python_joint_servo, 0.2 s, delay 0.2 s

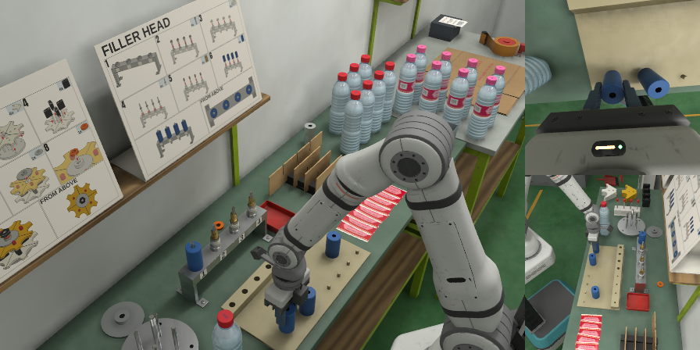R joints 42 20 132 0 28 11, 344 -254 73, 0 0 -100, -79 -61 0, 37. Torso joints 523. Base. Camera 589 449 1084, -21 -75 -63, -96 27 -1
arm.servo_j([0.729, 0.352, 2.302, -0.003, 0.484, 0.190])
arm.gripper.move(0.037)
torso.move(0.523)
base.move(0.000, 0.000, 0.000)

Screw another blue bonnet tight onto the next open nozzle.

arm.servo_j([0.787, 0.338, 2.051, -0.002, 0.750, 0.131])
arm.gripper.move(0.027)
